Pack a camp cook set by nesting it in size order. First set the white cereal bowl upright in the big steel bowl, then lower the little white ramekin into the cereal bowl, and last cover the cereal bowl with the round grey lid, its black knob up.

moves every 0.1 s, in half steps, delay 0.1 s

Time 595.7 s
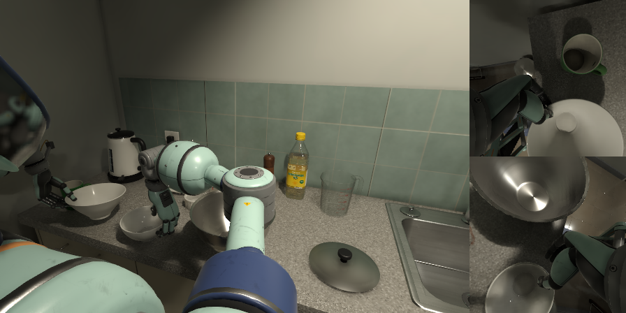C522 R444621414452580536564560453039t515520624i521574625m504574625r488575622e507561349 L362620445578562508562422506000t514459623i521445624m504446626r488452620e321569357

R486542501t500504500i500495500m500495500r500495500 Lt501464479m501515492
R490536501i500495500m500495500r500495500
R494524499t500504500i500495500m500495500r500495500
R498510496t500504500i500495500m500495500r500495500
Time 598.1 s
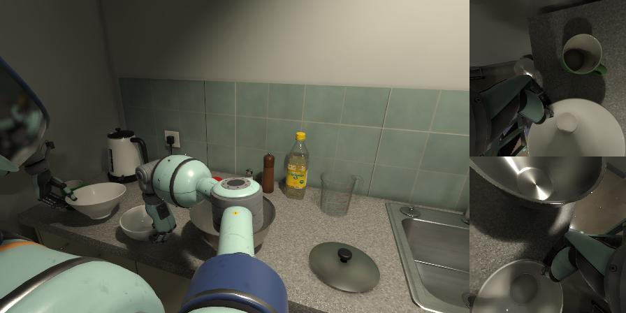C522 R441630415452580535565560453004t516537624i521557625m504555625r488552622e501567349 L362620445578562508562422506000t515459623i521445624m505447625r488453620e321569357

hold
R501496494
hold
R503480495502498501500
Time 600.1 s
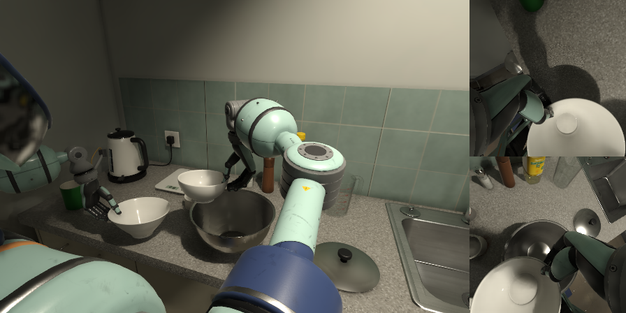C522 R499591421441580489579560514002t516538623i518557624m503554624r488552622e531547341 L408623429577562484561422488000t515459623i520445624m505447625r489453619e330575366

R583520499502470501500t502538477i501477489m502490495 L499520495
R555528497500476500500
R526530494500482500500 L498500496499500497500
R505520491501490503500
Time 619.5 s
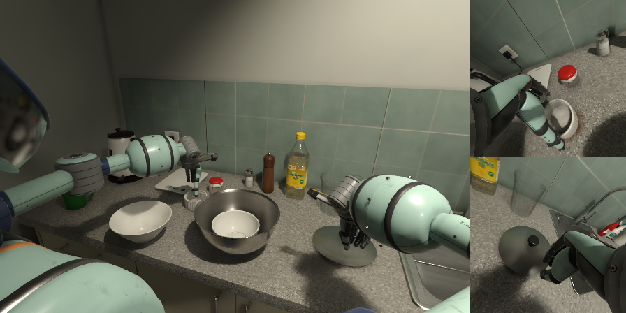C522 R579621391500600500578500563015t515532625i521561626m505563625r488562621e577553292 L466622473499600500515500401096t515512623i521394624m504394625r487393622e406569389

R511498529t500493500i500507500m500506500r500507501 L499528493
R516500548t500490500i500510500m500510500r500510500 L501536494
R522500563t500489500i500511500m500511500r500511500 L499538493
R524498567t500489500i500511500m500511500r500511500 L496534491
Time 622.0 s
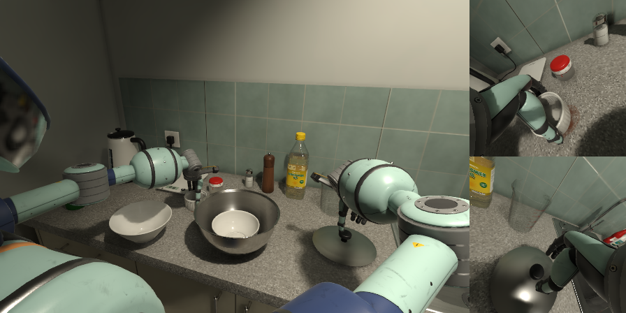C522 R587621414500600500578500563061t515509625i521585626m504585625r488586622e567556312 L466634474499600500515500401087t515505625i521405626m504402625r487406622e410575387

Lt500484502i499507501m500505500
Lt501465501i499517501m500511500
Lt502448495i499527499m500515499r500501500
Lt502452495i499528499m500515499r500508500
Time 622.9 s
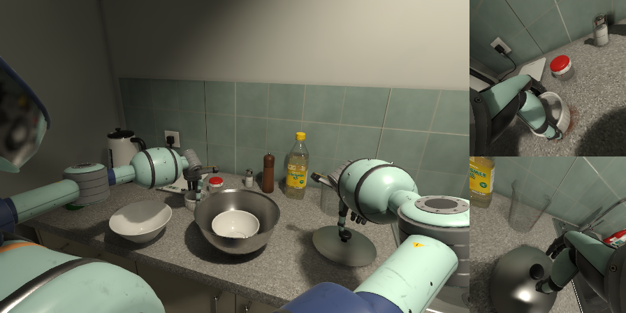C522 R587621414500600500578500563061t515509625i521585626m504585625r488586622e567556312 L467634474499600500515500401079t516499625i521407626m503404625r487408622e410575388

L502452480498502499500
L515426469501506498500e518466501
L523410456500508500500e513460501
L529398450500508500500t499454494e517458498
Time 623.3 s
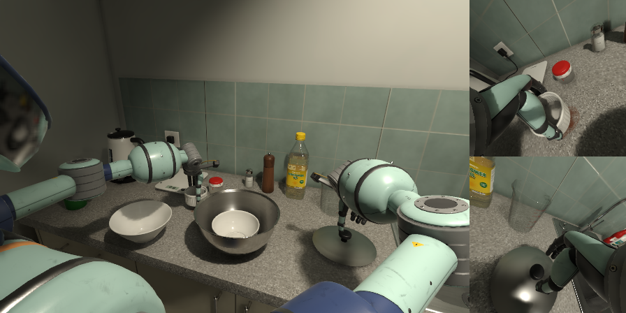C522 R587621414500600500578500563061t515509625i521585626m504585625r488586622e567556312 L468626471500600500513500401079t516500625i521407626m504404625r487408622e406571389

L531400446498508499500e520456498
L535404442500510500500
L539416435500510500500
L550428425500510500500
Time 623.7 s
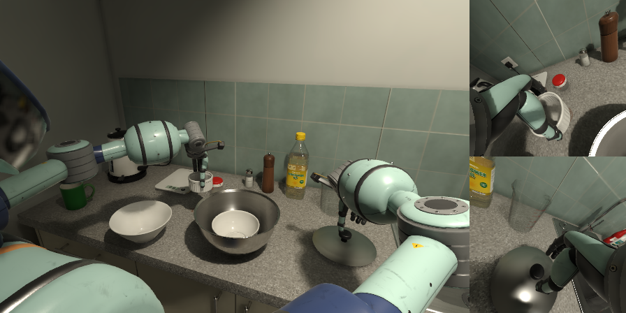C522 R587622413500600500578500562061t515509625i521585626m504585625r488586622e567557312 L475606460500600500507500400079t515500625i521407626m504404625r487408622e403561390

L554450413499510502500
L558482406497510501500
L560508407498508499500
L558534411500508500500
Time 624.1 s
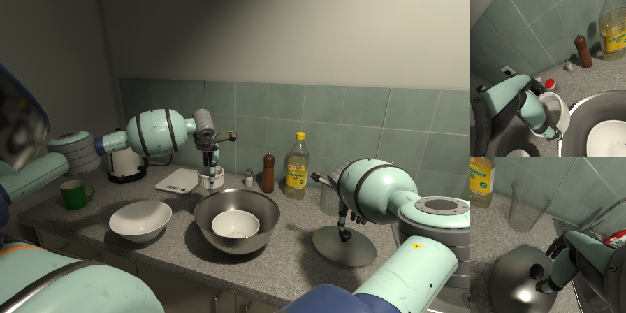C522 R587621414500600500578500562061t515509625i521585626m504585625r488586622e567556312 L487595443500600500499500400079t515500625i521407626m504404625r487408622e406556389

L556548414500510500500e545528489
L547558421500510500500e545528489
L542556430500508500500
L532550444498506499500
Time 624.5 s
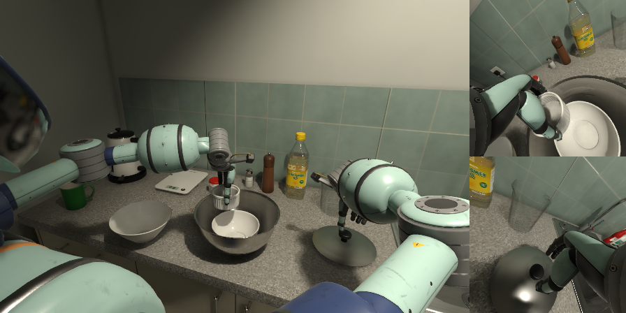C522 R587621414500600500578500563061t515509625i521585626m504585625r488586622e567556312 L499605426500600501493501400079t515500625i521407626m504404625r487408622e412561388

L521532464498504499500
L509516480
L500502491500502500500
hold
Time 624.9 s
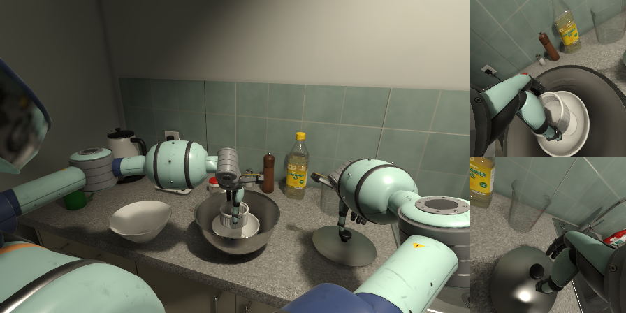C522 R587621414500600500578500563061t515509625i521585626m504585625r488586622e567556312 L504613418500600500489500401079t515500625i521407626m504404625r487408622e417565387

hold
hold
hold
L504516498
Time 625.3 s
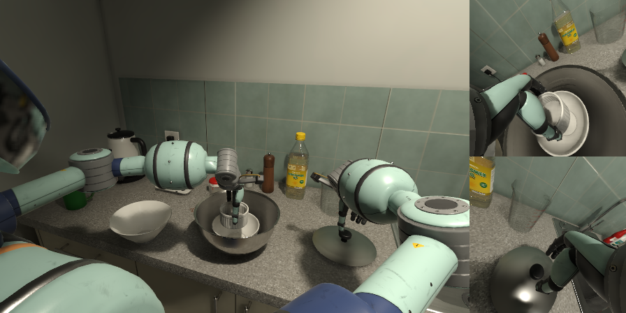C522 R587621414500600500578500563061t515509625i521585626m504585625r488586622e567556312 L504613417500600500489500401079t515500625i521407626m504404625r487408622e416565387

L508536498
L506550497
L504552498
L502546497
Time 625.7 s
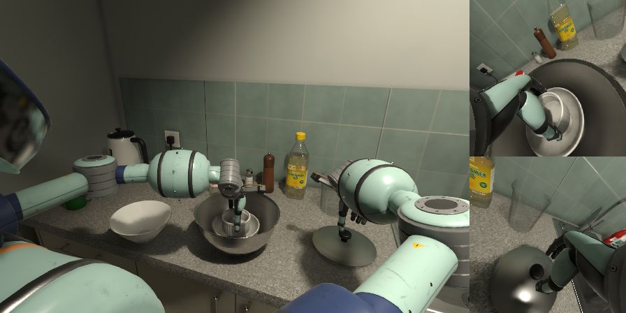C522 R587621414500600500578500563061t515509625i521585626m504585625r488586622e567556312 L506622418500600500489500401079t515500625i521407626m504404625r487408622e418569386

L500534496
L498522496
L498514496
L498508496
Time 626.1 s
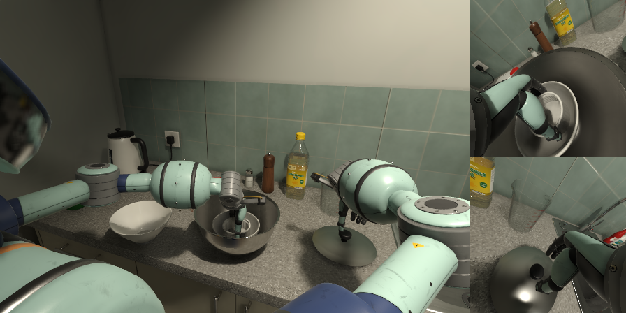C522 R587621414500600500578500563061t515509625i521585626m504585625r488586622e567556312 L506629418500600500489500401079t514500625i521407626m504404625r487408622e419574385

hold
hold
L498498499500500500500
hold
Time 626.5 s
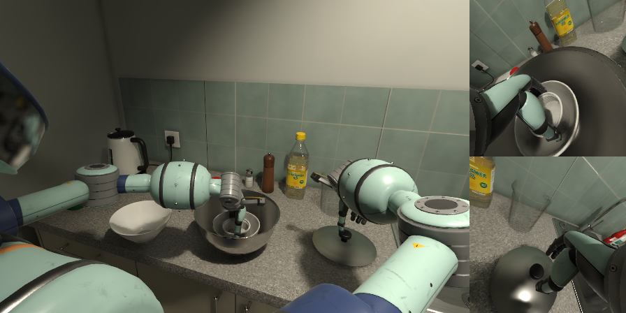C522 R587621414500600500578500563061t515509625i521585626m504585625r488586622e567556312 L506629418501600500489500401079t514500625i521408626m504404625r487408622e418575385

hold
hold
L498496496
hold
hold
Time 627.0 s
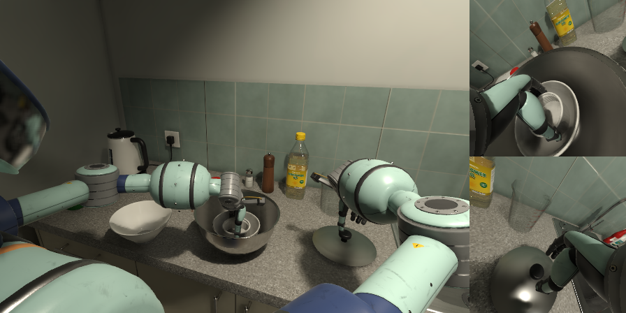C522 R587621414500600500578500563061t515509625i521585626m504585625r488586622e567556312 L506629418501600500489500401079t514500625i521408626m504404625r487408622e418575385

hold
Lt501456495i499527499m501515499
L498500496t500479500i499513500m501507500r501504500
L499504495t500501500i500500501m500500501r500500501
L499506495499500502500i500499500m500499500r500499500
Li500499500r500499500
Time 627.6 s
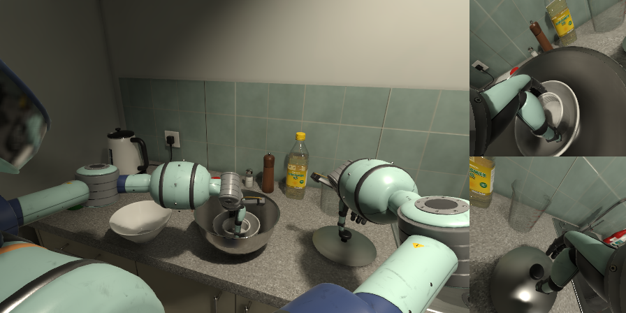C522 R587621414500600500578500563061t515509625i521585626m504585625r488586622e567556312 L506629418501600500489500401080t514501625i521408626m504404625r487408622e418575385

L499504495t500499501m500499500r500499500
Lt500500501i500499500m500499500r500498500
Lt500504500i500495500m500495500r500494500
Lt501505499m500494500r500492500
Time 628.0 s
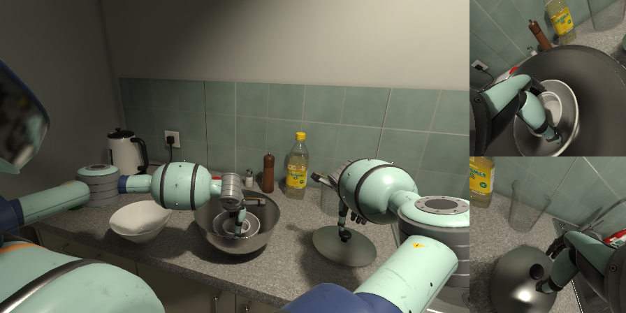C522 R587621414500600500578500563061t515509625i521585626m504585625r488586622e567556312 L506630418500600500489500401086t514504625i521405625m504402625r487406622e418575385

Lt501506498i500495500m500494500r500493500
Lt501508498i500497500
Lt501509497
Lt502510497m500495499
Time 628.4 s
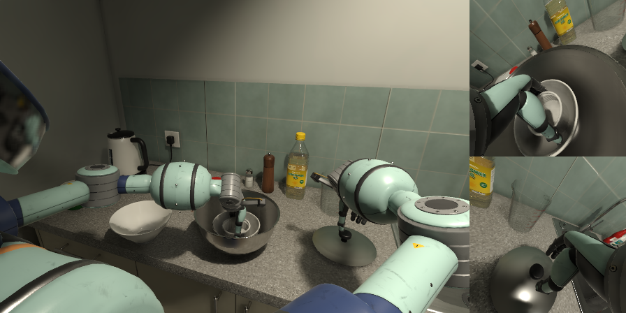C522 R587621414500600500578500563061t515509625i521585626m504585625r488586622e567556312 L506630418500600500489500401091t514505625i521399626m504399626r487398622e419575385

Lt502511497r501499499
Lt502511497m501494499r501498499
Lt502512496i499498499
L499498497i499497499m501494498
Lt503512496m500493498r500498500
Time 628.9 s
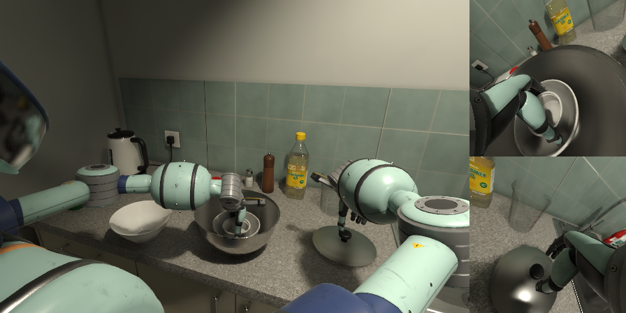C522 R587621414500600500578500563061t515509625i521585626m504585625r488586622e567556312 L506630418500600500489500401091t514506624i521399626m504399626r488398621e418575385

Lt503511497
L498496496t505510497i500496499m500492498r499497500
L498492496
L499486497t505510497
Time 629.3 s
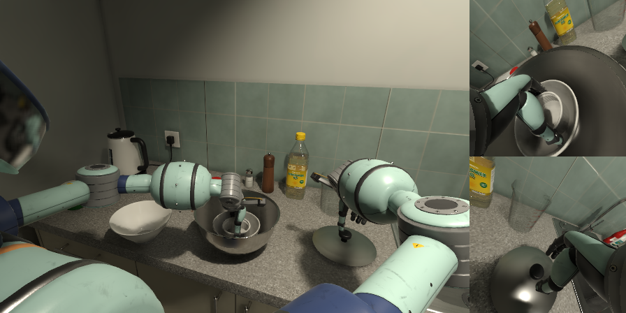C522 R587621414500600500578500563061t515509625i521585626m504585625r488586622e567556312 L506629418500600500489500401093t516506624i521399626m504399625r488398622e418575385

L499480497i500497499m500493499
L500474496t502508497i500498499
L500470496t502505498i500501500r500500499
L499470495t502501500i500502501m500502501r500502500
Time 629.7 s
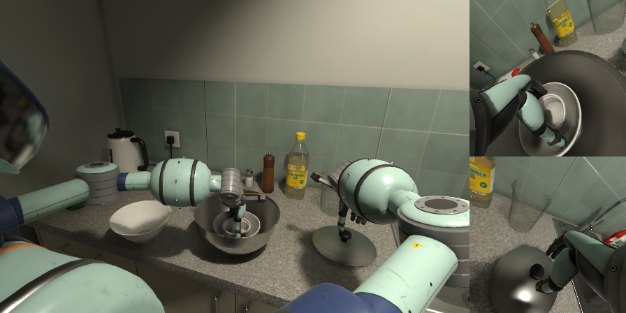C522 R587621414500600500578500563061t515509625i521585626m504585625r488586622e567556312 L506626418500600500489500401096t519512622i521395625m504393624r487395622e418573385

R499498495 L498472496t498497501m500505501
L498482496t497496503m500506501
L498492496t497496502
hold
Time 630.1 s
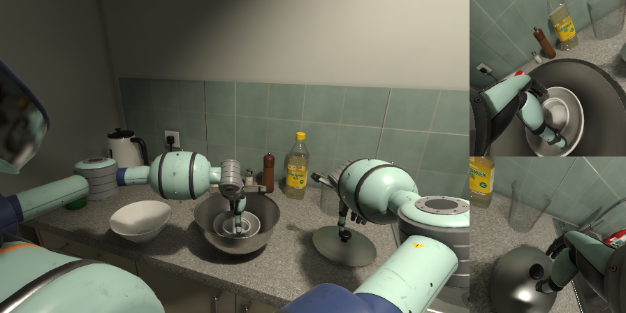C522 R587621414500600500578500563061t515509625i521585626m504585625r488586622e567556312 L506621418500600500489500401096t519512622i521397625m504395625r487397621e418571385

Lt497499500
Ri500501500 Lt498499500
R498508496t500503500i500498500m500496500r500496500 L492488498
R498524496t500507500i500494500m500493500r500493500 L481470496
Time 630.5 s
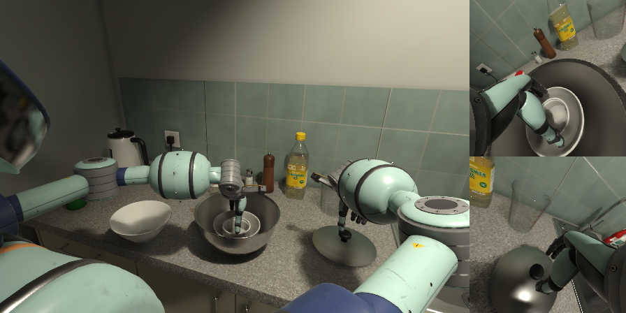C522 R587621414500600500578500563062t515509625i521585626m504585625r488586622e567556312 L506621418500600500489500401096t516509624i521397625m504398625r487397622e418571386

R498536496t500510500i500490500m500490500r500490500 L461456496500502500500
R498540496t500511500i500489500m500489500r500489500 L438446495500504500500e449478517
R496536495t500510500i500489500m500489500r500489500 L421442497500504500500e432472519
R494530494t500510500i500489500m500489500r500489500 L414438497500506500500e427474516
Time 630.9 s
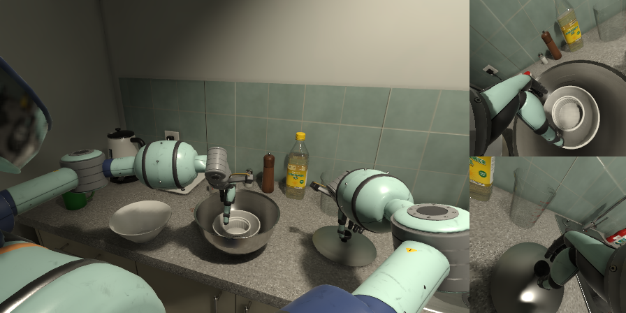C522 R587628414500600500578500562043t515518625i521576626m504575625r488576622e566560313 L498612418500600500487500401096t515509624i521397625m504398625r487397622e410567388

R497518494t500510500i500489500m500489500r500489500 L409444494499506502500e421478513
R499506495t501508498i500493498m500499499r500495500 L406448495499506502500
Rt503525491i499486495m500497497 L403456496
Rt505540482i499478491m501494496 L399466495498504499500
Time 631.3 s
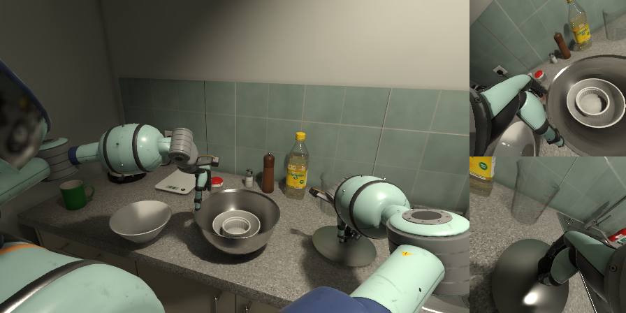C522 R587633414500600500578500563027t515524625i521568626m504565625r488564622e566562314 L476599417500600501483501401096t515509624i521397625m504398625r487397622e390561391

Rt505540481i499475490m501490496 L396474496498506499500
Rt505533484i499474490m500490497r500499500 L395482495499506502500
Rt505529486i499474491m500493498r500497500 L399486495499506502500e413498478
L405492497
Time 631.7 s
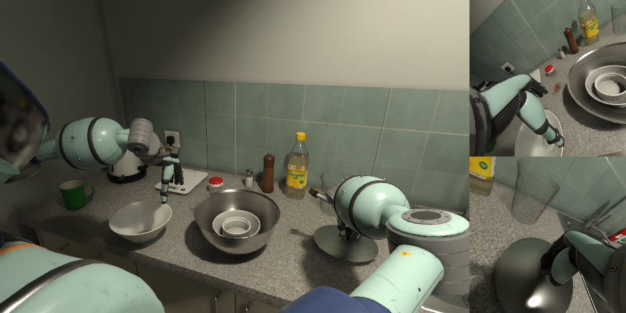C522 R587633414500600500578500563011t515537621i519567624m504559622r488564622e566562314 L454595417500600501479501402096t515509624i521397625m504398625r487397622e368560388

L422494495500504500500
L443496495
L467498497
hold
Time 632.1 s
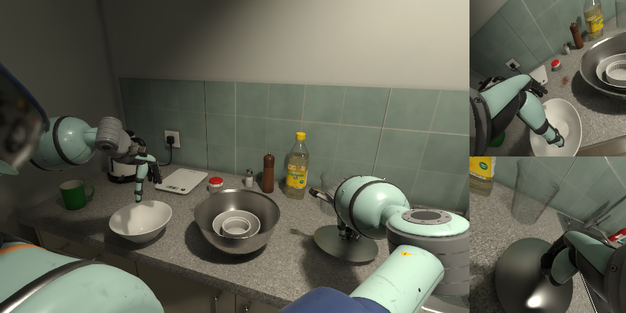C522 R587633414500600500578500563011t515537621i520567624m504558622r488561622e566562314 L439594417500600501477501403096t515509624i521397625m504398625r487397622e351560382

L499500497499500502500
hold
Rt504528487m500494497
R491482495
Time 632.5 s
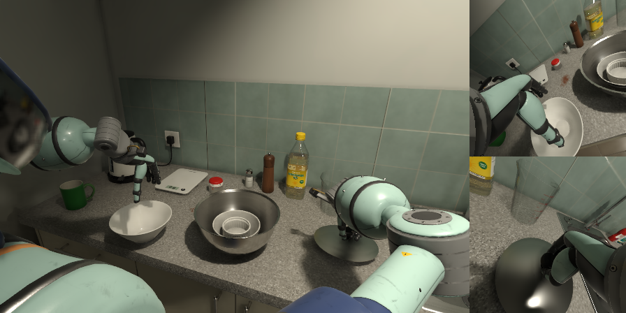C522 R587633414500600500578500563011t515537621i520568624m504558622r488561622e566562314 L439594417500600500476500403096t515509624i521397625m504398625r487397622e350560382

R484460496
R471438498
R453420498
R440408500
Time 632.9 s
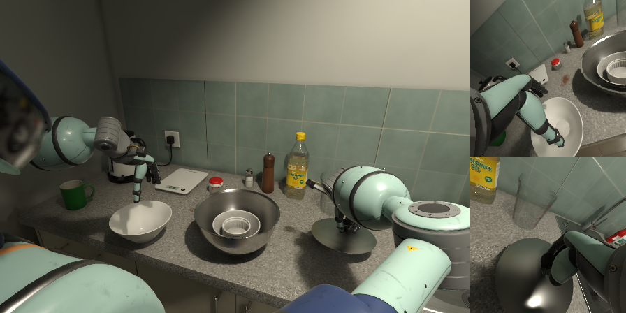C522 R583624414500600500578500562011t515537621i520568624m504558622r488561622e566559313 L439594417500600500476500403096t515509624i521397625m504398625r487397622e350560382

R436402500
R431406500t504527488
R424412500
R416424503
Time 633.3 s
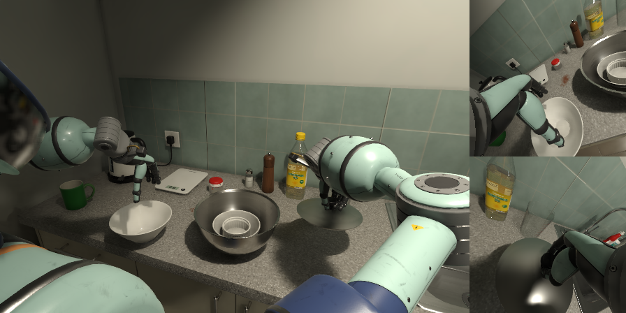C522 R569605415500600501578499562011t515537621i520567624m504557622r488561622e565549313 L439594417500600500476500403096t515509624i521397625m504398625r487397622e350560382

R407434502
R400454503
R391472505t503527488m501494497
R388490503e445494556
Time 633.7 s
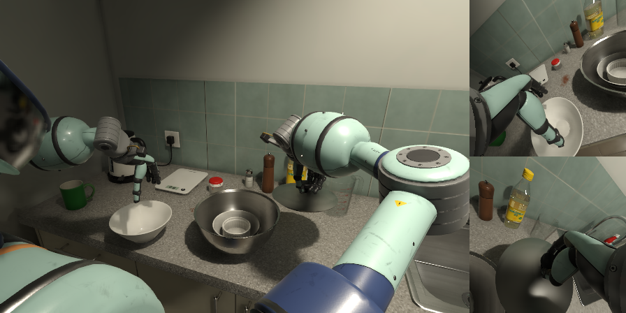C522 R549593416500600501578499562011t515537621i520567624m504557622r488561622e559541317 L439594417500600500476500403096t515509624i521397625m504398625r487397622e350560382

R388502503e440494558
R390510504e437502558
R388514503e433512561
R392518503e435522557
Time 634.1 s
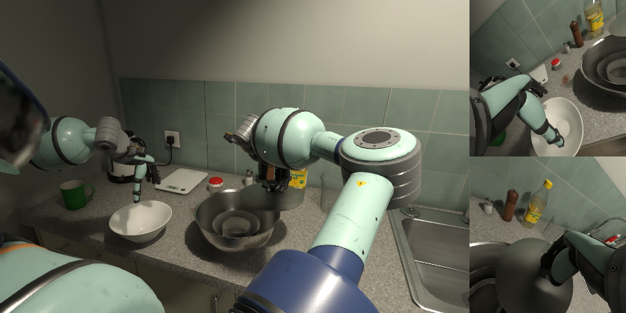C522 R525594418500600500578499562011t515537621i520567624m504557622r488561622e550538326 L439594417500600500476500403096t515509624i521397625m504398625r487397622e350560382

R398522502t503526489m500493496e434526555
R417520501e440520544
R440514500e451516534
R467506497e468518523
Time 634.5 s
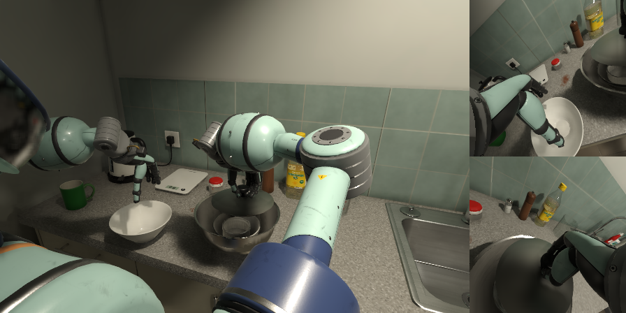C522 R506598418500600500578500562011t514536621i520567624m504557621r488561622e538539335 L439594417500600500476500403096t515509624i521397625m504398625r487397622e350560382

R487500495
hold
hold
hold
